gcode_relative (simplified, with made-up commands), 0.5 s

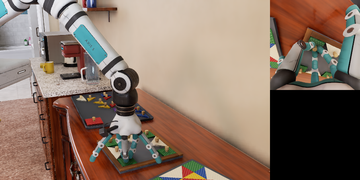R 665 -96 32, 0 0 -100, -15 99 0, 11, tips 0 -13 147, 103 -34 137, 8 10 147, -9 12 146, -104 -34 137. Camera 875 -911 499, -21 94 -28, 98 21 -1

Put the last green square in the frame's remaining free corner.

G91 G1 X0.3 Y-0.8 Z-2.8 A0.0 B0.0 C0.0 S8.3
M100 (thumb) 0.0 -2.1 1.8
M100 (middle) 2.0 2.0 1.9
M100 (ring) -0.2 1.9 1.2
